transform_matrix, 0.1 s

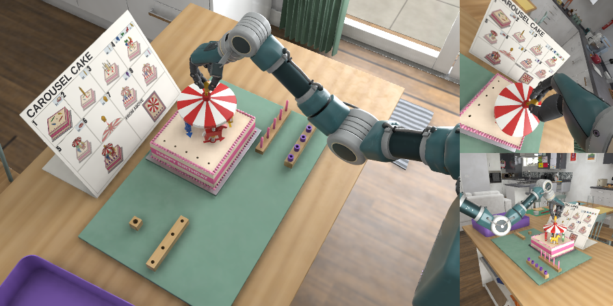R 700 -223 247, 0 0 -100, 100 0 0, 9, tips 16 34 124, 24 57 125, 6 60 124, -10 43 56, -22 41 51. Base. Camera 225 450 1143, 29 -48 -82, -86 -52 0
matrix: 0.003 1.000 0.002 0.700 1.000 -0.003 0.000 -0.223 0.000 0.002 -1.000 0.247; gripper: 0.009; thumb: 0.016 0.034 0.124; index: 0.024 0.057 0.125; middle: 0.006 0.060 0.124; ring: -0.010 0.043 0.056; little: -0.022 0.041 0.051
base: 0.000 0.000 0.000

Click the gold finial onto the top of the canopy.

matrix: 0.001 1.000 0.005 0.700 1.000 -0.001 0.002 -0.223 0.002 0.005 -1.000 0.243; gripper: 0.000; thumb: 0.019 0.061 0.113; index: 0.021 0.044 0.120; middle: 0.005 0.045 0.117; little: -0.021 0.041 0.051
